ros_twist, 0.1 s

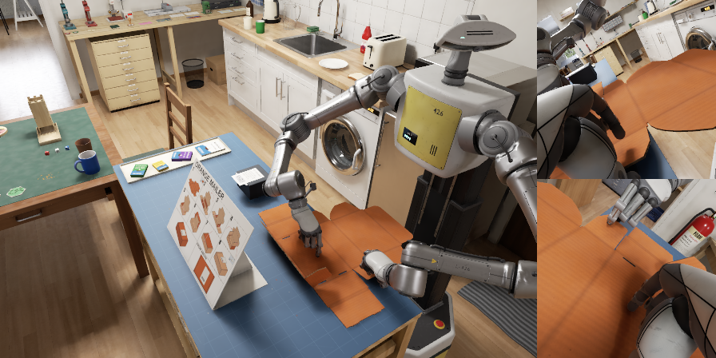R 521 -27 17, 0 1 -100, -1 100 1, 56, tips 10 1 133, 16 100 135, 7 47 80, -11 43 71. L 408 178 21, -15 -28 -95, -1 96 -28, 26, tips 15 -21 122, 17 -81 124, 7 -47 81, -11 -44 72. Base. Camera 1076 748 992, -37 -72 -59, -89 46 -1

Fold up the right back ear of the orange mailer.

right_twist: {linear: {x: 0.000, y: 0.000, z: 0.000}, angular: {x: 0.00, y: 0.00, z: 0.00}}
right_gripper: {position: 0.041}
right_thumb: {thumb_x: 0.000, thumb_y: 0.000, thumb_z: 0.000}
right_index: {index_x: 0.010, index_y: -0.003, index_z: 0.003}
right_middle: {middle_x: 0.000, middle_y: 0.000, middle_z: 0.000}
right_ring: {ring_x: 0.000, ring_y: 0.000, ring_z: 0.000}
left_twist: {linear: {x: 0.009, y: -0.071, z: -0.017}, angular: {x: -0.12, y: -0.08, z: 0.02}}
left_gripper: {position: 0.026}
left_thumb: {thumb_x: 0.000, thumb_y: 0.000, thumb_z: 0.000}
left_index: {index_x: 0.000, index_y: 0.000, index_z: 0.000}
left_middle: {middle_x: 0.000, middle_y: 0.000, middle_z: 0.000}
left_ring: {ring_x: 0.000, ring_y: 0.000, ring_z: 0.000}
cmd_vel: {linear: {x: 0.000, y: 0.000}, angular: {z: 0.00}}
